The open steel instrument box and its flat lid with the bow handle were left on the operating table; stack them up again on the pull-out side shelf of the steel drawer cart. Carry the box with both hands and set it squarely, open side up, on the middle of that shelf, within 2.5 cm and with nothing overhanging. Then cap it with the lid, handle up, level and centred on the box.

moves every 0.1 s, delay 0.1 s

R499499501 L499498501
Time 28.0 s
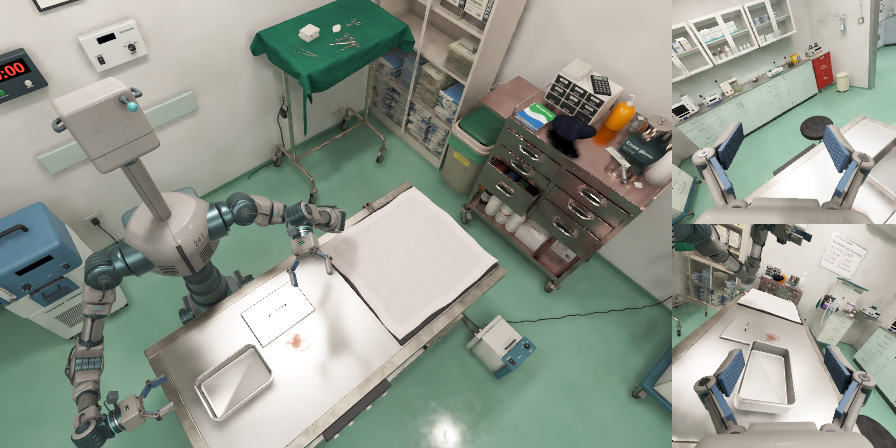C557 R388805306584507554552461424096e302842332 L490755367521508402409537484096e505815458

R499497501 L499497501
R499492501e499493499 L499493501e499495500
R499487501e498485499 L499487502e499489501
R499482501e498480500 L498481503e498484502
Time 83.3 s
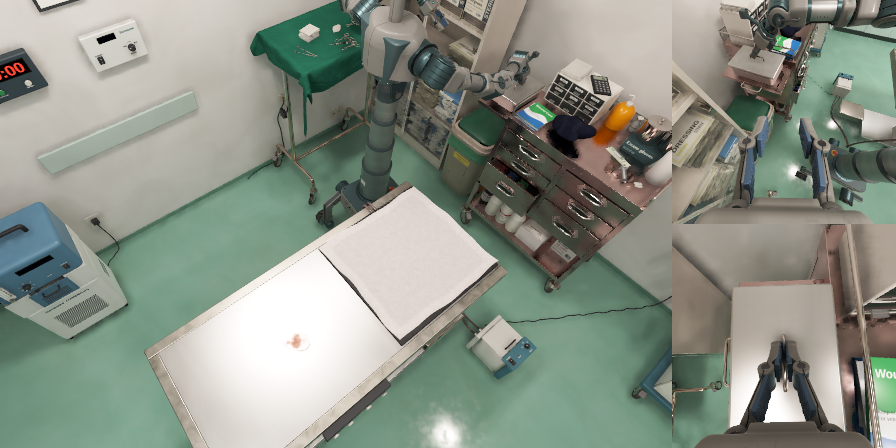C557 R746821673546582535561500421005e670767592 L638768704567559455444500417040e525757739

hold
hold
R499498498
R500498498500500500512
hold
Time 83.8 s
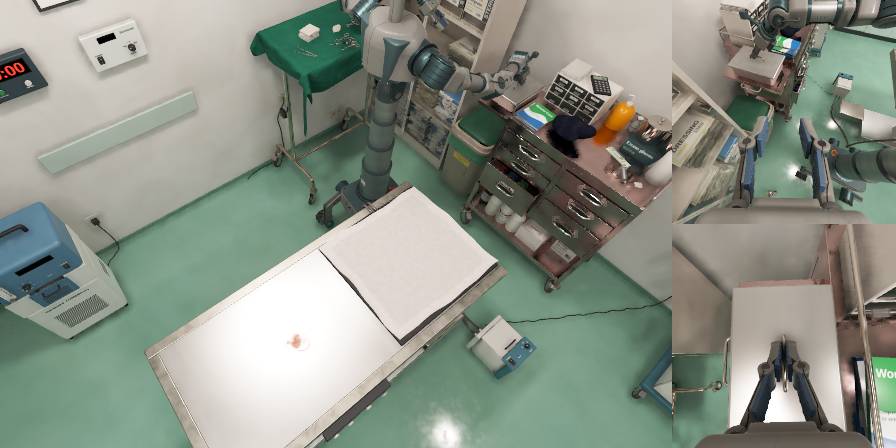C557 R746821673546582535561500421008e670767592 L637768704567559455444500417040e525758739

hold
hold
R498495498
R498482498
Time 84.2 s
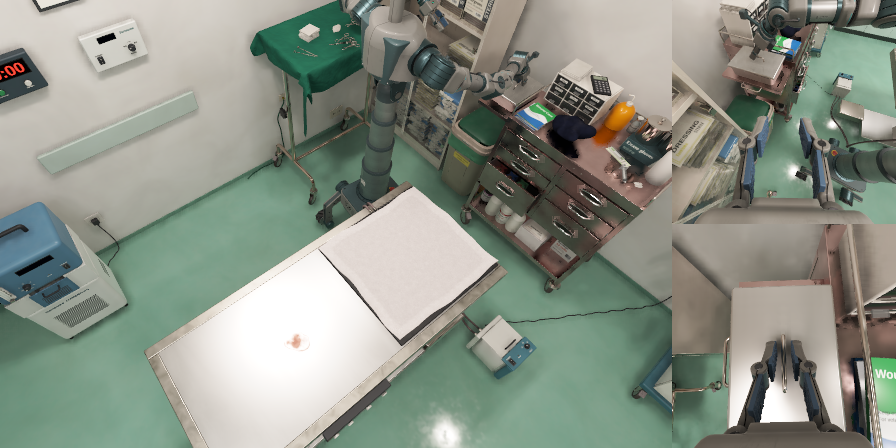C557 R746821673546582535561500421018e670767591 L638768704567559455444500417040e525758739

R498468497500500500540
R493459495500500500540
R484458491500500500540
R470463486
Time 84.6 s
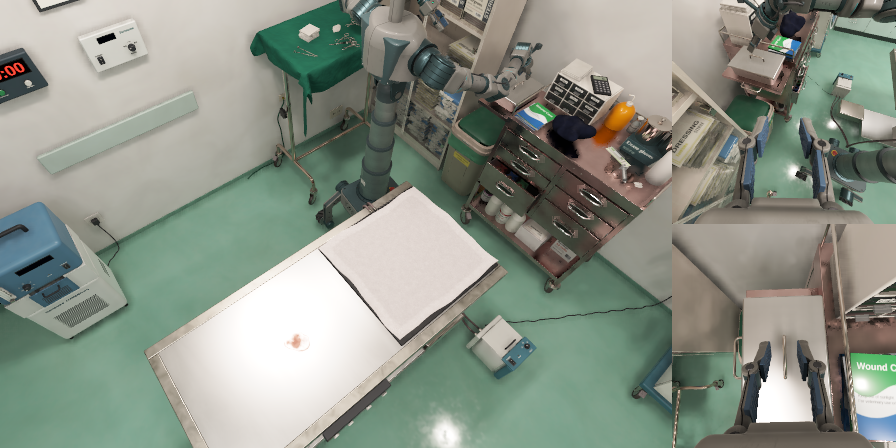C557 R742806671546582535561499421052e674766584 L638768704567559455444500417040e525758739

R459471480
R453477477500500501500
R454479478
R460482481
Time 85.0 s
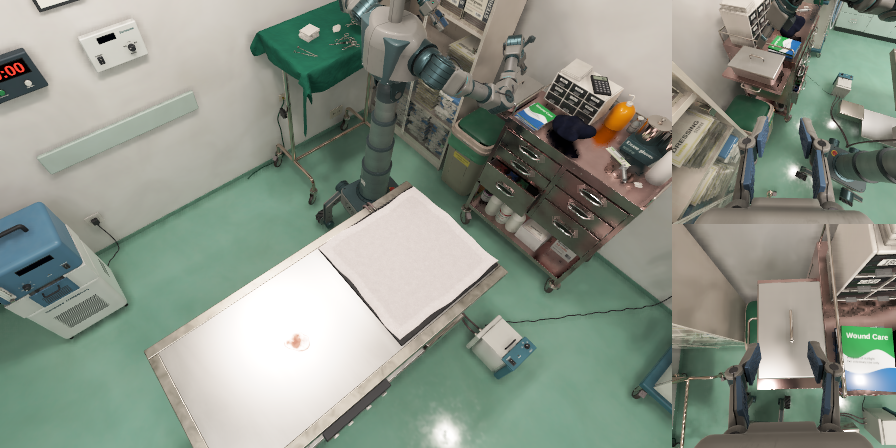C557 R723795663546581535561500421060e675770569 L637768703567559455444500417040e525758739

R469486485500500501500
R482492492
R494497497
hold
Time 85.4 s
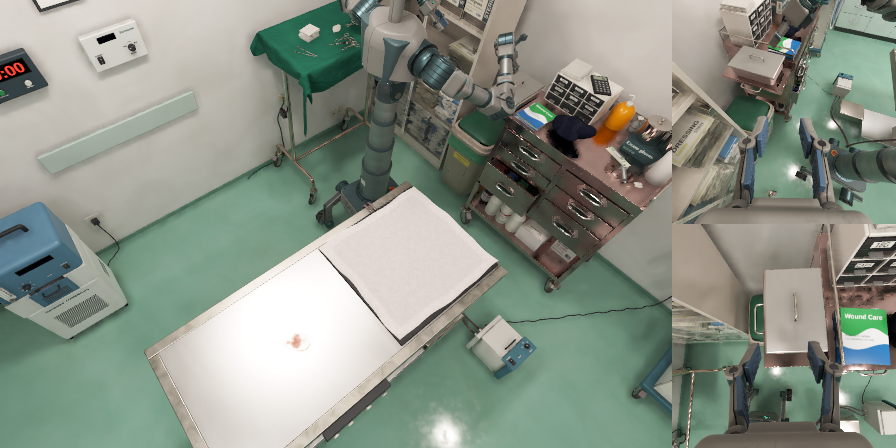C557 R715791659546582535561500421060e675771565 L637768703567559455444500417040e525758739

hold
hold
hold
hold
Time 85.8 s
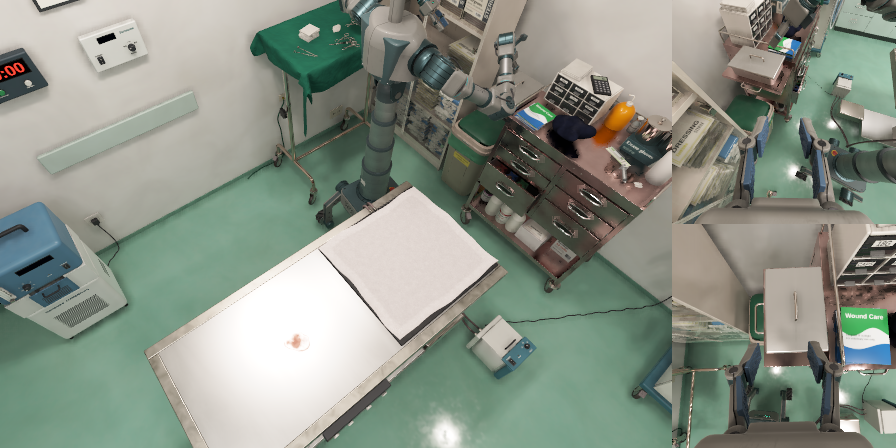C557 R715791659546582535561500421060e675771565 L637768704567559455444500417040e525758739

hold
hold
hold
hold
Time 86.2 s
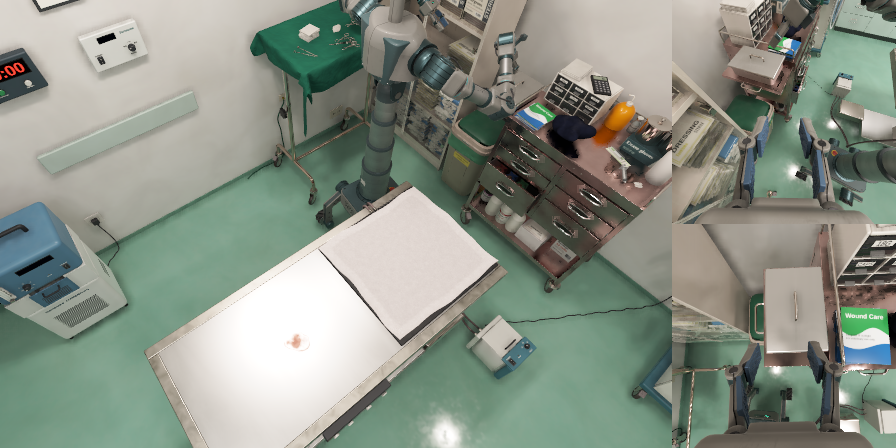C557 R715791659545582535561500421060e675771565 L637768704567559455444500417040e525758739

hold
hold
hold
hold
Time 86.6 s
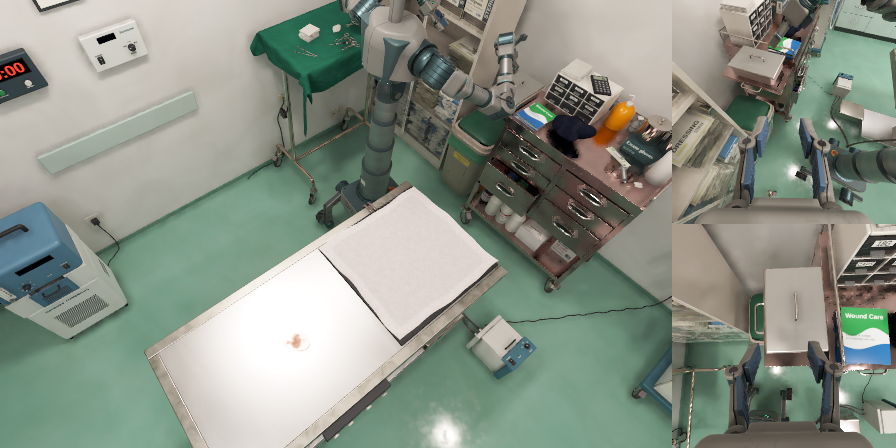C557 R715791659545582535561500421060e675771565 L637768704567559455444500417040e525758739

done
